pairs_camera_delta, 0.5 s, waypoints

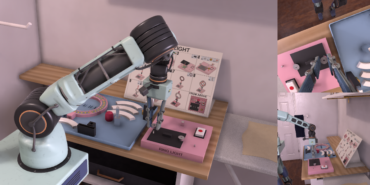R 60 118 1256, -6 89 45, -90 -24 36, 24. Base. Camera 754, 5 -89 -45

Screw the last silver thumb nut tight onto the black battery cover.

position x=-1 y=+11 z=+6 rotation rx=+0.4 ry=+0.3 rz=-0.5 grip=-24 | base forward=+0 left=+0 turn_left=+0.0
